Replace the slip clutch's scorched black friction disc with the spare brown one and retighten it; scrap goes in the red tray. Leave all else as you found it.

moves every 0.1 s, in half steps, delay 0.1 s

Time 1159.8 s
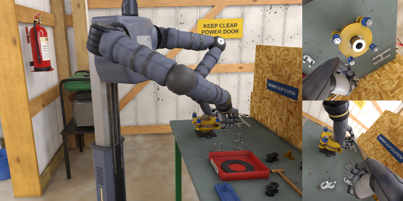C514 R584606541509598518546480586017t515531625i521563626m504563625r488563622l472565610e525535452 L593595589597508525510401496000t517459623i520449624m502445626r487448622l473424610e589515617

R483506573502486500500 L568508572500536500500e399478660
R488504551500490500500 L560508571500536500500e385476645
R493502526500494500500 L548508574498536500500e378482619
R497500507 L541506577498538498500
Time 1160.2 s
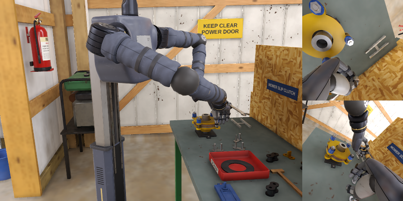C514 R581608558506598519536480591017t515531625i521563626m504563625r488563622l472565610e529538464 L609597604600508499508401494000t517459623i520449624m502445626r487448622l473424610e569511651

L530506577500538498500
L520506577500536500500e415482551
L511506573500532500500e437478532
L504506569500530500500e454482522
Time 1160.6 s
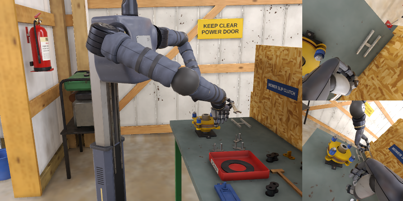C514 R580608559506598520535479591017t515531625i521563626m504563625r488563622l472565610e529539465 L615599619596507472505400492000t517459623i520449624m502445626r487448622l473424610e546507667

L498510560500528500500e468492515
L496516550500524500500e485496505
L495518544500520500500e502498502
L494520540500518500500e516498497
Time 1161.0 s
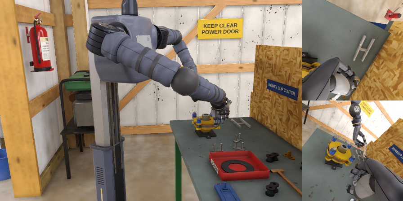C514 R580608559506598520535479591017t515531625i521563626m504563625r488563622l472565610e529539465 L615601632588507453503400491000t517459623i520449624m502445626r487448622l473424610e539505670

L492530532500518502500e531504490
L494530522500516502500e532510487
L498516509498508500500e521508492
L498504500
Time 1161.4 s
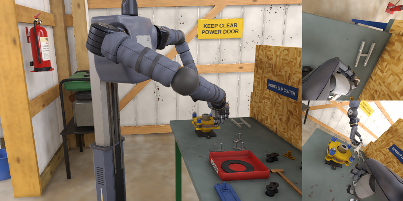C514 R581608559507598520535479591017t515531625i521563626m504563625r488563622l472565610e529539465 L614607639581508442503401489000t517459623i520449624m502445626r487448622l473424610e544506668

hold
hold
hold
hold
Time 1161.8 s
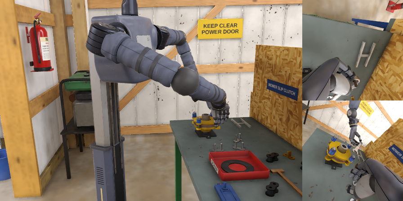C514 R581608559507598520536479591017t515531625i521563626m504563625r488563622l472565610e529539465 L613608639580508441502401490000t517459623i520449624m502445626r487448622l473424610e545506668

hold
L500498498
hold
hold
